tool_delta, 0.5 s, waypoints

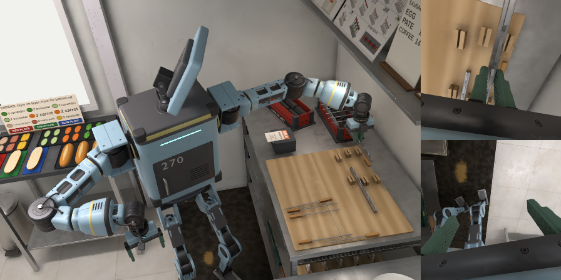R -383 1203 920, 0 100 0, -90 0 -43, 110. L 553 1204 1463, 0 100 2, 99 0 14, 12. Base. Camera 1337, -7 61 79, 99 12 0

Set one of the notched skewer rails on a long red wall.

R500498499500500500500 L501502501500499500488 B506552639
